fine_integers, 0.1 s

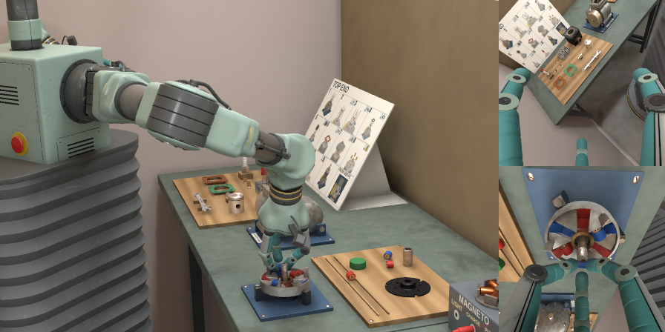R 162 -509 70, 18 23 -96, -38 91 15, 11, tips 0 -15 147, 12 8 146, -10 6 145. L 397 212 307, 30 -69 -66, -92 -40 0, 142, tips 0 82 147, 71 -41 147, -71 -41 147. Base. Camera -1007 -1310 669, 77 57 -28, 59 -81 -4
16198,-50881,6974,-5444,28565,2837,1089,0,-1461,14670,1223,763,14643,-980,564,14464,39709,21225,30749,21023,-13696,9491,14210,0,8201,14656,7110,-4105,14652,-7108,-4105,14653,0,0,0

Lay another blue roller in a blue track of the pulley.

16160,-50876,5944,-5438,28574,2829,0,0,-1167,14550,981,340,14454,-998,620,14443,39715,21221,30746,21020,-13701,9503,14210,0,8202,14656,7110,-4105,14652,-7110,-4106,14652,11,12,2
